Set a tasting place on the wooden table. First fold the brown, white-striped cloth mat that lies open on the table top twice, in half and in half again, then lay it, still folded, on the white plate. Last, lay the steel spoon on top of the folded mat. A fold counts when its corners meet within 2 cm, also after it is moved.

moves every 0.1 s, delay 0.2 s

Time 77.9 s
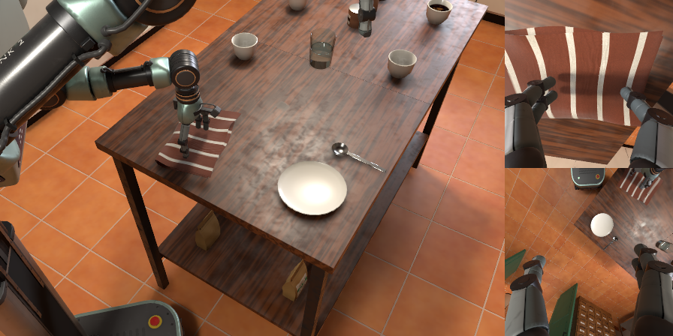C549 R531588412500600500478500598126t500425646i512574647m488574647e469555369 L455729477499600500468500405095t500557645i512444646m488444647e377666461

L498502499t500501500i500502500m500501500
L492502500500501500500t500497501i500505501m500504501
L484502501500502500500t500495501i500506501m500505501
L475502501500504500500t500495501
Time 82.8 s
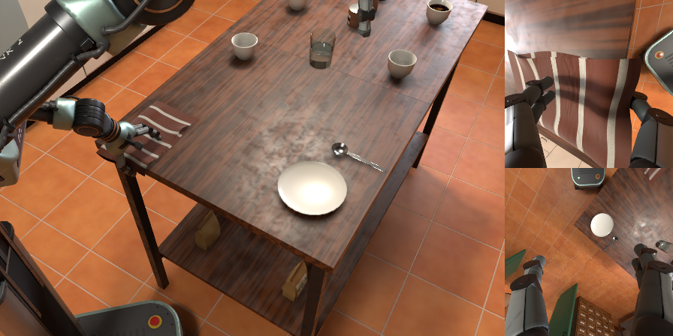C549 R531588412500600500478500598126t500425646i512574647m488574647e469555369 L419737471532589532452545425103t500561646i512441647m488441647e331649438

L498496497
L498492497i500505500m500505500
L498489497i500505500m500505500
L498487497i500505500m500505500
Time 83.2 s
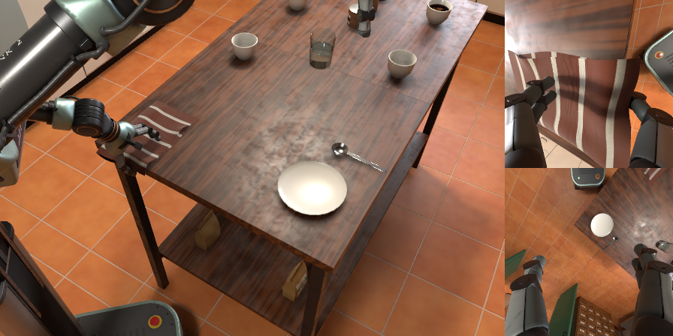C549 R531588411500600500478500598126t500425646i512574647m488574647e469555369 L419736470532589532452545425096t500557646i512444646m488444647e330649437

L498487496t500499500i500505500m500505500
L498487497t500497500i500505500m500505500
L498488497t500496500i500506500m500505500
L498491497t500496500i500505500m500505500
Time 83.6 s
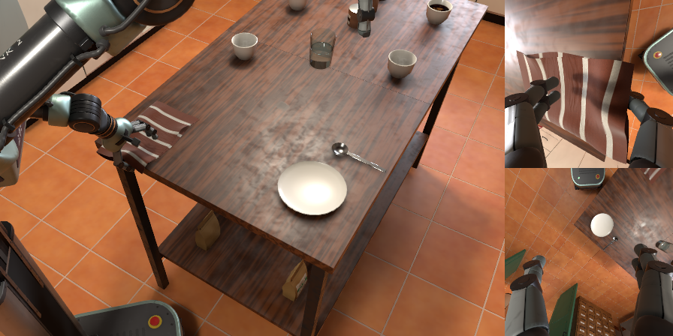C549 R531588411500600500478500598126t500425646i512574647m488574647e469555369 L419731469532589532451545425088t500555646i512449646m488449647e328647436

L498494497t500496500i500505500m500505500
L497498497t500496500i500505500m500505500
L497500497t500496500i500505500m500505500
L498501496t500496500i500505500m500505500
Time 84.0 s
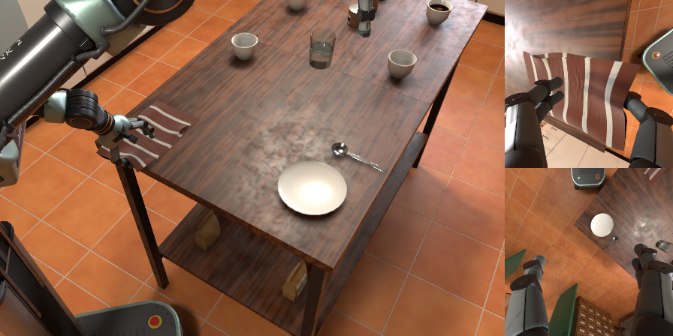C549 R531588411500600500478500598126t500425646i512574647m488574647e469555369 L418728468532589532452545425079t500551646i512455646m488455646e327645435

L498501496t500496500i500505500m500505500
L498500496t500496500i500505500m500505500
L497500497t500496500i500505500m500505500
L497501497t500495500i500505500m500505500
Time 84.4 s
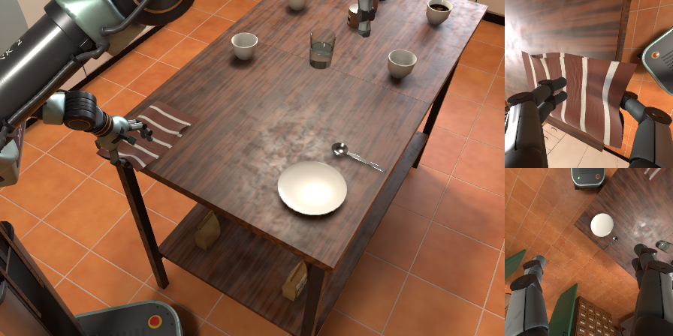C549 R531588411500600500478500598126t500425646i512574647m488574647e469555369 L418728467532589532451545425069t500546646i512460646m488460647e327645433

L497501497t500495500i500505500m500505500
L498501497t500495500i500505500m500505500
L498501497t500495500i500505500m500505500
L498501496t500495500i500505500m500505500
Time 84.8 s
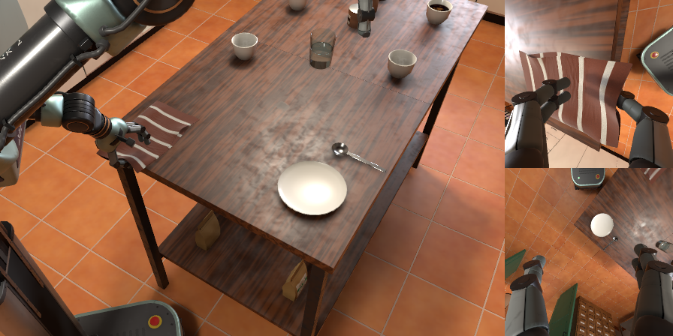C549 R531588411500600500478500598126t500425646i512574647m488574647e469555369 L417729466532589532452545425057t500540646i512467646m488466647e327644431

L497501496t500495500i500505500m500505500
Lt500495500i500505500m500505500
L498500497t500495500i500505500m500505500
L498501496t500495500i500505500m500505500
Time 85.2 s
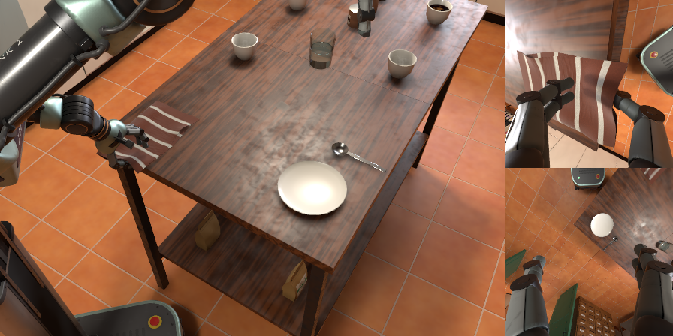C549 R531588411500600500478500598126t500425646i512574647m488574647e469555369 L416730465532589532452545425047t500535646i512471646m488471647e327644430

L497501496t500495500i500505500m500505500
L497501497t500494500i500505500m500505500
L498501497t500494500i500505500m500505500
L498501497t500494500i500505500m500505500
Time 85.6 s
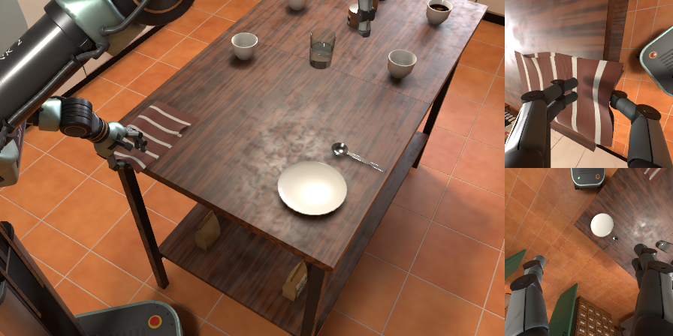C549 R531588411500600500478500598126t500425646i512574647m488574647e469555369 L415730464532589532452545425036t500530646i512477646m488477647e327644428

L497500496t500494500i500505500m500505500
L497500496t500494500i500505500m500505500
L498501497t500494500i500505500m500505500
L498501497t500494500i500505500m500505500
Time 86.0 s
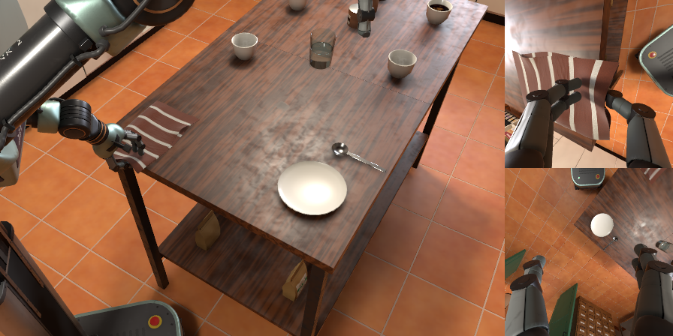C549 R531588411500600500478500598126t500425646i512574647m488574647e469555369 L415731463532589532452545425023t500523646i512483646m488482647e327643427

L497501497t500494500i500505500m500505500
L497501496t500494500i500505500m500505500
L498501497t500494500i500505500m500505500
L498500497t500494500i500505500m500505500
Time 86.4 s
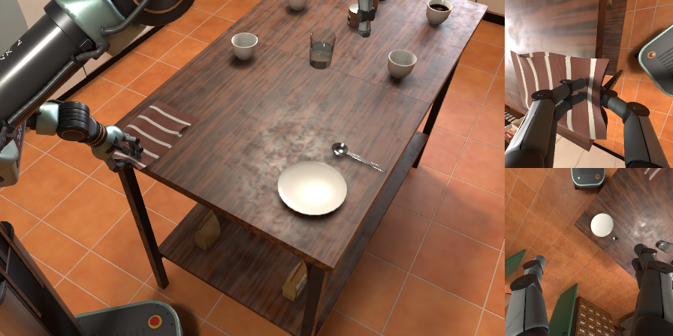C549 R531588411500600500478500598126t500425646i512574647m488574647e469555369 L414731462532589532452545425011t500516646i512488647m488488647e327643425

Lt500494500i500505500m500506500
L500497501498500501500t500494500i500505500m500507499
L502493504495500503500t500493499i500506499m500508499
L503490506493500505500t500496499i500508499m500502499
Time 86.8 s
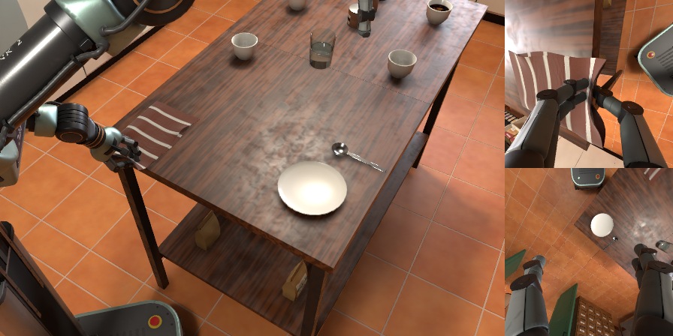C549 R531588411500600500478500598126t500425646i512574647m488574647e469555369 L414732461532589532452545425002t500510647i512492647m488490648e326643425

L504488507492500505500t500492496i500506497m500507497
L504487507491500505500t500485493i500511495m500512495
L505486507491500506500t500480490i500515493m500516493
L506485508490500506500t500479489i500515492m500517492
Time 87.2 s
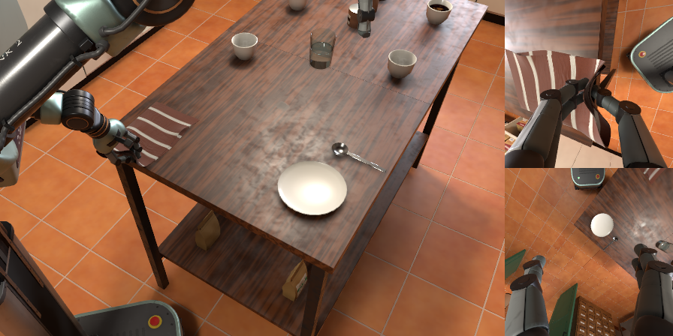C549 R531588411500600500478500598126t500425646i512574647m488574647e469555369 L415728463527593525449536421000t500510647i512494648m488492648e326645434

L508482511489500506500t500480490i500515493
L509480515489500507500
L512476519489500508500
L514477523488500508500
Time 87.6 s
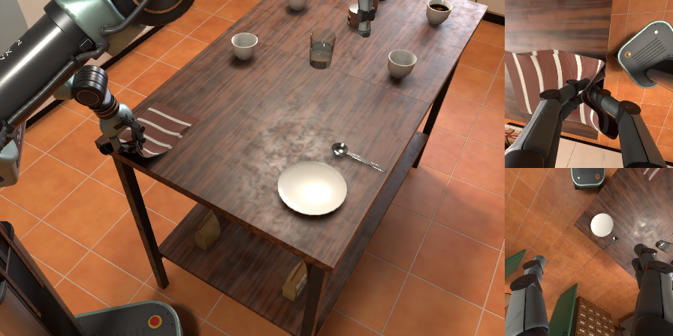C549 R531588411500600500478500598126t500425646i512574647m488574647e469555369 L417722466519598511447520417000t500508646i512494647m488493648e329646457

L516479526487501508500
L518483530487500509500
L522488535487500509500
L523493536487500508500
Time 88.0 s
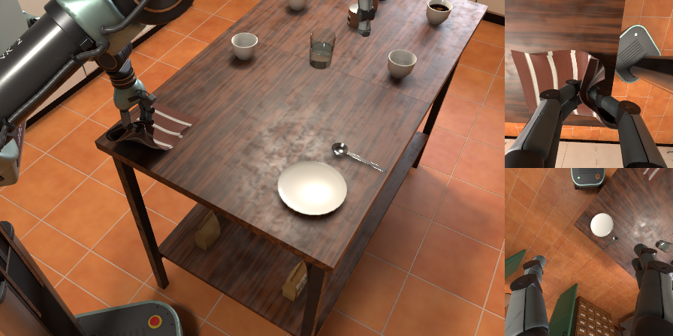C549 R531588412500600500478500598126t500425646i512574647m488574647e469555369 L423714476508600494445499416000t500508646i512494647m488493648e342637492

L519498529489500506500
L513501519493500504500
L505502507497500501500
L500500501
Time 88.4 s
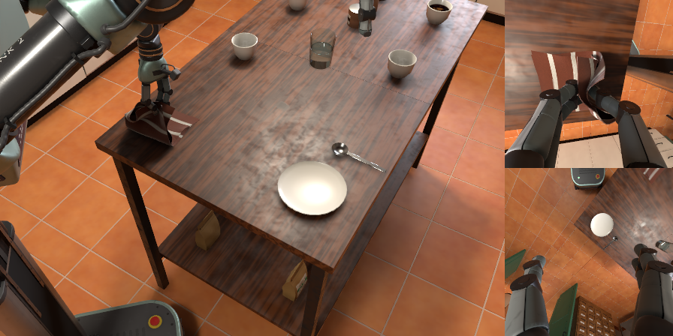C549 R531588412500600500478500598126t500425646i512574647m488574647e469554369 L432711490496597477447478418000t500508646i512494647m488493648e357634504

hold
hold
hold
hold
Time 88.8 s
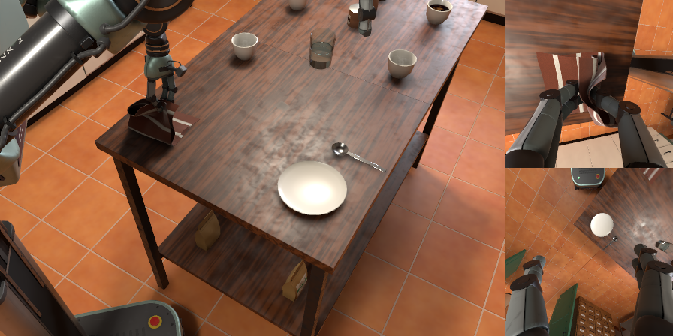C549 R531588412500600500478500598126t500425646i512574647m488574647e468554369 L433711492495596474447475419000t500508646i512494647m488493648e359636503

hold
hold
hold
hold
L504505507497500502500
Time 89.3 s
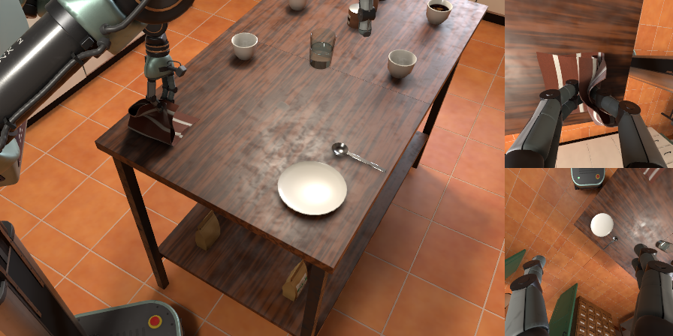C549 R531588412500600500478500598126t500425646i512574647m488574647e469554369 L434712492495596474447476419000t500508646i512494647m488493648e359636503

L511513516494500504500
L516519520492500505500
L516521520493500505500
L512520515495500504500
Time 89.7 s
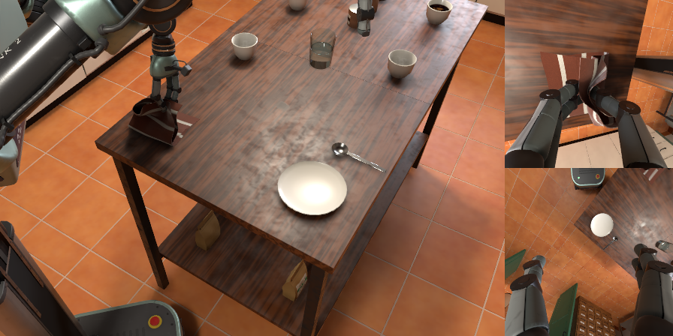C549 R531588412500600500478500598126t500425646i512574647m488574647e469555369 L437716498491594467449467421000t500508646i512494647m488493648e367644498

L508519511497500502500
L503516507
L501513504
L500508502
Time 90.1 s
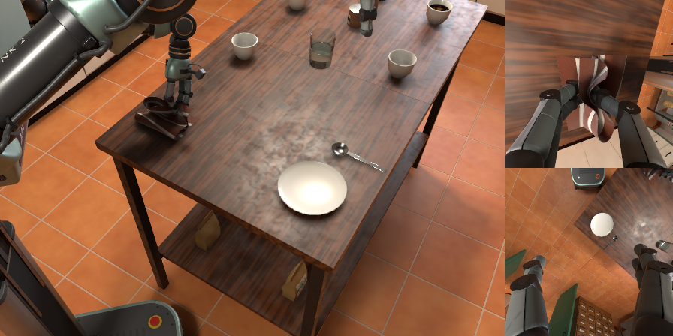C549 R532588412500600500478500598126t500425646i512574647m488574647e469554369 L441725503487591461450460423000t500508646i512494647m488493648e378650494

hold
hold
hold
hold
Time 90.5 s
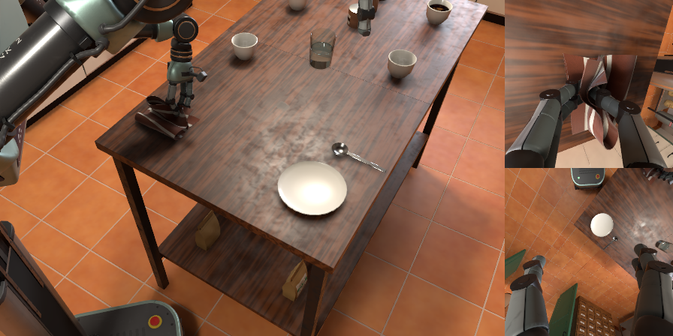C549 R531588412500600500478500598126t500425646i512574647m488574647e468554369 L442727504488592462450461423000t500508646i512494648m488493647e380651493

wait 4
Lt500481490i500514493m500515493
Lt500493495i500504497m500504497
Lt500514500i500483500m500484500
L499500498t500527500i500471500m500475500
